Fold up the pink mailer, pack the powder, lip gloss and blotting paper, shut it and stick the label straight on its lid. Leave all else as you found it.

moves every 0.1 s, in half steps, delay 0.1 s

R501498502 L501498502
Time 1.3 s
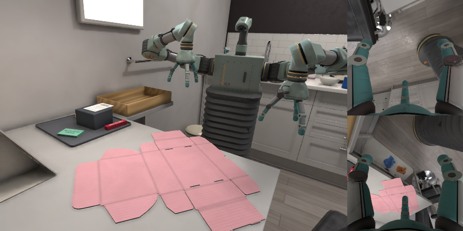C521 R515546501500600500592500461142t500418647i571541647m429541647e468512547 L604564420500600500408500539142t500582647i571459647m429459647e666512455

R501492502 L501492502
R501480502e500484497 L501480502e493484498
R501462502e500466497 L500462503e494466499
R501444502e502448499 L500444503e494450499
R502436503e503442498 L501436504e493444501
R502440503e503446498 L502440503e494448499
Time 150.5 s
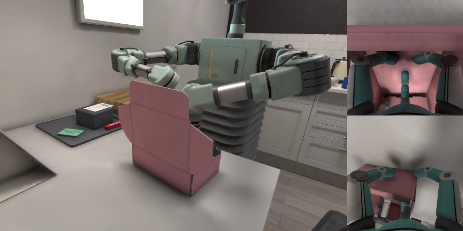C521 R492590417493596471592517534048t500468637i526515637m471515638e445523481 L514597382499600499484499401037t500528630i523487629m478487630e581516373

Rt500503498i497498498m507498496
Rt500503497i497498497m507497496
Rt500504496i494497493m509496492
Rt500505495i495497494m509495493
Rt500509496i491495495m513493493
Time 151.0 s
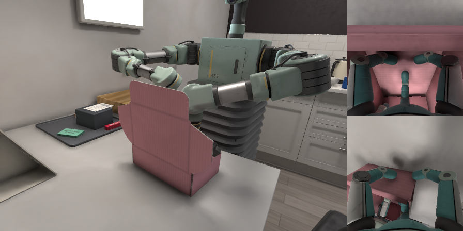C521 R492591417490594469592521534036t500473632i520512631m476513632e445523481 L514597382499600499484499401037t500528630i523487629m478487630e581516373

Rt500509497i492495497m512494495
Rm511494495
Rt500505499i495497499m509495496
Rt500504499i495497498m509495495
Rt500505499i494497498m511494495
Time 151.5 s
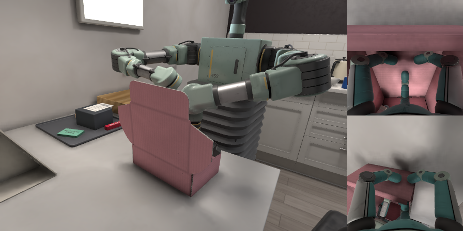C521 R492591417490594469592521534017t500484629i513506628m484509630e445523481 L514597382499600499484499401037t500528630i523487629m478487630e581516373

Rt500505499i493497497m512494494
Rt500506498i492497497m513493493
Rt500507497i492497496m514492491
R501498502t500508497i491497496m515491491
Ri491498496m516491490
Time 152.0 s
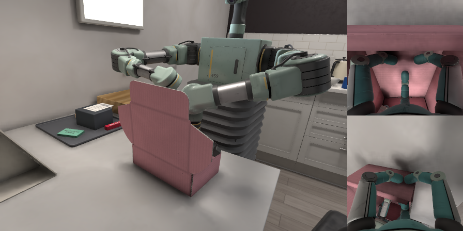C521 R491590417490594469592521533010t500487629i508502627m486509631e445523481 L514597382499600499484499401037t500528630i523487629m478487630e581516373

Rt500508496m517490488
Ri492499495m518490486
Rt500508495i491499494m518489485
Rm519489485 Lm496498503
Rt500509494i490498493 L504488505502498499500t500502503
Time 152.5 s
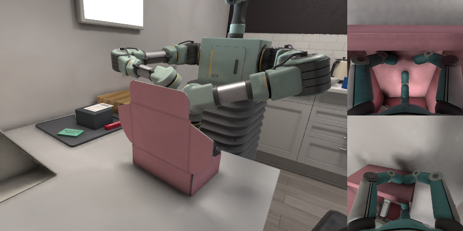C521 R491590418490594469592521533007t500489629i507501627m486508632e445523481 L514597382499600499484499401037t500528630i523487629m478487630e581516373

Ri489498493m520488484 L502450506503494500500t500500503i503498504m498499503
L496422508506484501500t500498502i500500502m500500502
Rt500510494i488497492m520487483 L489412509506474505500t500494499i494503498m506503498
Rt500510493i487497491m520487482 L487422513509466505500t500491496i488507494m512507494
Rt500509494i489498493m519488484 L484432512509462505500t500499500i498501500m502501500
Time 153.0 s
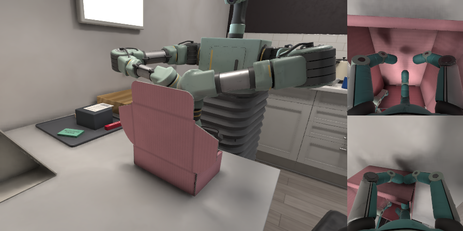C521 R491590417490594469592521534007t500489629i507501627m487508632e445523481 L513587383497600502494502400034t500525632i522488631m479488631e582511372

Rt500506496i492500496m515490487 L483438511512460506500t500496499i495503499m505503499
Ri492501496 L481442512512460506500t500500503i501499504m498499504
Rt500508495i490500494m517488485 L478450514512460506500t500498502i499500503m500500503
Rt500509494i488499493m519487483 L473456518509462505500t500499500i499501500m502501500
Rt500511492i487498490m521486480 L466466521509462505500t500493496i491505494m510506494
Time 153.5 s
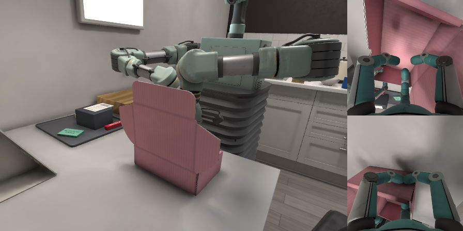C521 R491590417490594469592521534007t500489629i507501627m487508632e445523481 L509575386492599509523510403025t500521633i518490632m483490633e583507372

L461476525509462505500t500498499i497502499m503502499
Rt500509494i489499493m519487483 L456486529511460504500t500495498i494504497m506503497
Rt500507496i491501495m516488486 L453494531511460504500t500499503i501500504m499500504
Rt500508495i489500494m518487484 L449496532510460507500t500498502i499500503m501501503
Rt500510493i487499491m520486481 L447500533510462507500t500497502i499500503m501501503
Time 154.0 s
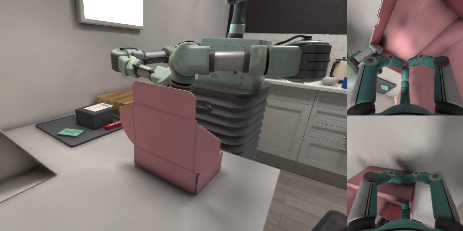C521 R491590417490594469592521534007t500489629i507501627m487508632e445523481 L499571391485598513549518415012t500516632i512493631m489494631e579508374

Ri486498491m521486480 L447502533510462507500t500495501i497502501m503502501
L449504532509462505500t500495500i496502500
L455504530508468504500t500497498i495503497m505503497
L462506527505480504500t500493495i491505493m510505493
L470506523t500499500i500500501m500499500
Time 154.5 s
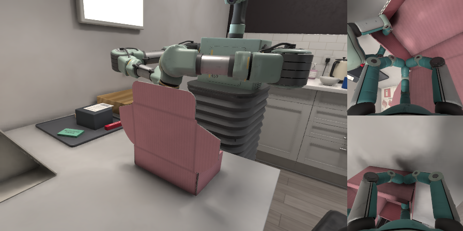C521 R491590417490594469592521534006t500489629i507501627m487508632e445523481 L488572398478596515569526432002t500510632i508496631m493496631e571513377

L476510521
L479510522
L477512520
L482508516
hold
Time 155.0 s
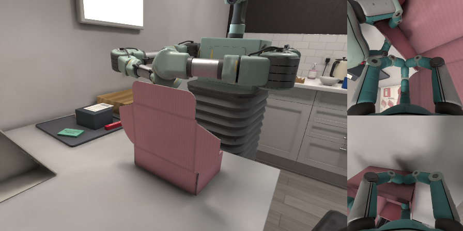C521 R491590417490594469592521534006t500489629i507501627m487508632e445523481 L483574402477596515570527434003t500509632i508495633m492495632e566515379

hold
Ri486499491m520485480
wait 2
Rt500509494i487501493m518486482 L508504501498494501500
Rt500507496i490503495m516487485 L514510499498490501500
Rt500505497i492504497m514488487 L514518499498490501500
